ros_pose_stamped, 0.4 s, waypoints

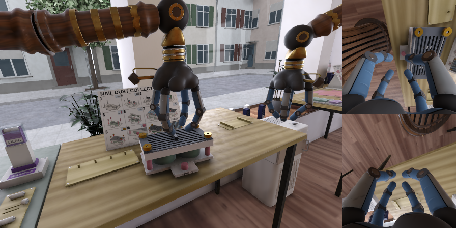R 314 -477 147, 0 0 -100, 94 33 0, 30, tips 0 -25 178, 25 0 179, 0 25 178, -25 0 179. L 390 -15 199, 0 0 -100, 85 53 0, 52, tips 0 36 179, 36 0 179, 0 -36 178, -36 0 179. Base. Camera 8 219 378, 83 -47 -31, -51 -86 -6
right_pose: {position: {x: 0.3136, y: -0.4770, z: 0.1470}, orientation: {x: -0.577, y: -0.816, z: 0.000, w: 0.000}}
right_gripper: {position: 0.0303}
right_thumb: {thumb_x: 0.0000, thumb_y: -0.0252, thumb_z: 0.1785}
right_index: {index_x: 0.0250, index_y: 0.0003, index_z: 0.1788}
right_middle: {middle_x: 0.0003, middle_y: 0.0247, middle_z: 0.1784}
right_ring: {ring_x: -0.0250, ring_y: -0.0004, ring_z: 0.1786}
left_pose: {position: {x: 0.3900, y: -0.0152, z: 0.1986}, orientation: {x: 0.483, y: 0.876, z: 0.001, w: 0.002}}
left_gripper: {position: 0.0518}
left_thumb: {thumb_x: 0.0000, thumb_y: 0.0358, thumb_z: 0.1786}
left_index: {index_x: 0.0363, index_y: -0.0004, index_z: 0.1790}
left_middle: {middle_x: 0.0004, middle_y: -0.0356, middle_z: 0.1783}
left_ring: {ring_x: -0.0356, ring_y: 0.0003, ring_z: 0.1787}
base: {forward: 0.0000, left: 0.0000, turn_left: 0.000}

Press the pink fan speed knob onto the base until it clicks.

finished: true
